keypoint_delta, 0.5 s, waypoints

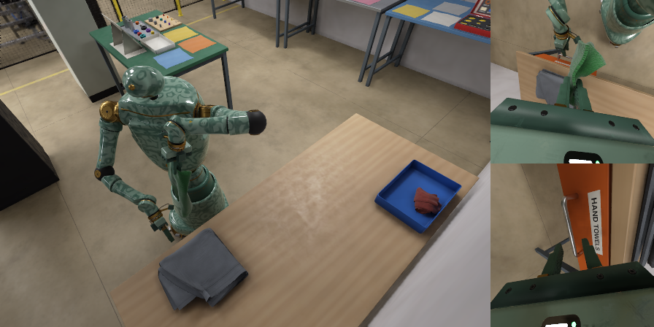R -449 1237 613, 46 71 -54, 47 -71 -53, 36. L -342 855 730, -22 96 -20, 74 30 61, 10. Base. Camera 1975, -5 75 66, 100 6 0

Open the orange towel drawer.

R524537473501497497496504500 L500500500497498497504501503 B500500500
